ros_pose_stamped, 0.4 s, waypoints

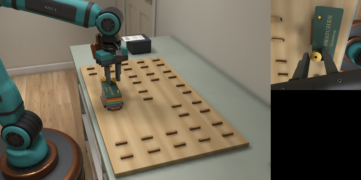R 479 2 90, 0 1 -100, -76 -65 0, 31. Camera 665 -916 565, -9 87 -49, 99 11 0
pose: {position: {x: 0.4794, y: 0.0020, z: 0.0896}, orientation: {x: -0.909, y: 0.417, z: 0.002, w: 0.003}}
gripper: {position: 0.0310}

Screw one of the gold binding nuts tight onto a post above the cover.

pose: {position: {x: 0.4792, y: 0.0015, z: 0.0889}, orientation: {x: -0.954, y: 0.299, z: 0.002, w: 0.003}}
